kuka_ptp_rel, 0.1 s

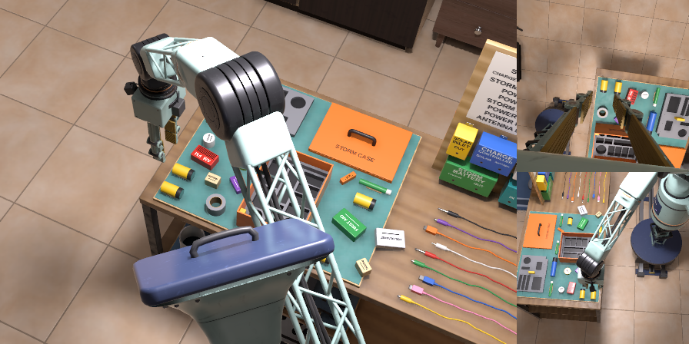R joints -40 43 89 0 48 -36, 687 547 1064, 0 0 -100, 97 -25 0, 54. Torso joints 207. Base. Camera -346 174 2612, 54 6 -84, 18 -98 4

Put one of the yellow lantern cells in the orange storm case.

SET_torso({t1 -8.9})
